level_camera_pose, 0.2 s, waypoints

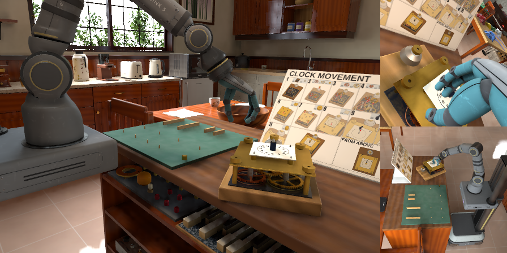R 125 160 683, 0 100 1, 100 0 -5, 28, tips 12 20 104, 20 60 105, 5 60 105. Base. Camera 323, 0 26 97, 100 -1 0
R531540421500600501600500495028t500500500i500500500m500500500 B500500500

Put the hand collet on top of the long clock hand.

R521542428500600500594500534028
